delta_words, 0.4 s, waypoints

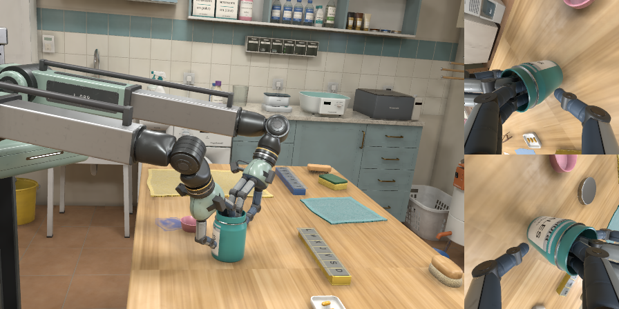R 6 449 966, 30 86 42, 50 -51 70, 41, tips 0 -29 145, 12 28 147, -12 30 147. L 54 432 1030, -32 82 -47, 49 57 66, 39, tips 0 29 146, 12 -28 147, -12 -27 146. Camera 522, 2 26 97, 100 -8 0

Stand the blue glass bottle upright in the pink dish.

R left 2 near 5 tipnear 3 tipleft 2 open 1i500501500m500499500 L left 2 up 7 away 5 tipaway 4 ccw 5 tipright 2 close 23t500501500i500500500m500531491
